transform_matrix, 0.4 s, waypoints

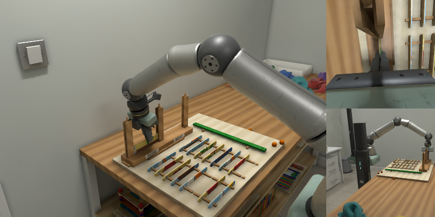R 78 -639 80, -28 0 -96, -2 100 0, 3. Base. Camera 667 26 593, -65 -64 -40, -70 72 -2
matrix: -0.961 -0.018 -0.276 0.078 -0.017 1.000 -0.004 -0.639 0.276 0.001 -0.961 0.080; gripper: 0.003
base: 0.000 0.000 0.000

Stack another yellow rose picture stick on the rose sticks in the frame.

matrix: -0.961 -0.018 -0.275 0.078 -0.017 1.000 -0.004 -0.639 0.276 0.001 -0.961 0.080; gripper: 0.020
